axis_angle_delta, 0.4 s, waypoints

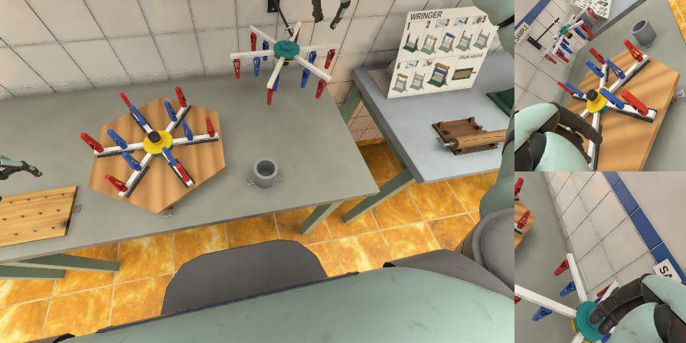R 581 -265 352, 0 0 -100, 82 57 0, 26, tips 13 20 105, 18 59 105, 3 59 105. L 357 408 220, 0 0 -100, -60 80 0, 40, tips 13 -3 104, 13 -75 105, 5 -37 62. Base. Camera 106 -13 589, 47 -11 -88, -19 -98 2

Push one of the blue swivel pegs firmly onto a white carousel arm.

done
